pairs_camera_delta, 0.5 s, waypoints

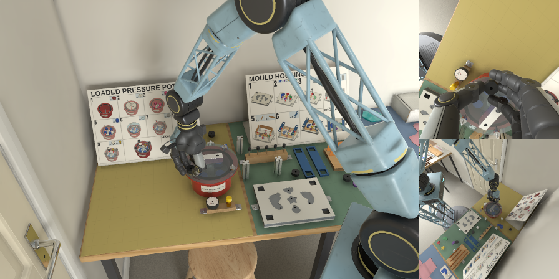R -60 97 1201, 4 77 63, -61 -48 63, 23, tips 0 -20 175, 30 9 174, 0 27 179, -30 8 174. Camera 974, -4 -77 -64

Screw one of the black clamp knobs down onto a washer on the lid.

position x=-3 y=-1 z=-1 rotation rx=+0.8 ry=+13.7 rz=+11.1 grip=-15 thumb thumb_x=+0 thumb_y=+19 thumb_z=-8 index index_x=+0 index_y=+0 index_z=+0 middle middle_x=+0 middle_y=-21 middle_z=-6 ring ring_x=+0 ring_y=+0 ring_z=+0
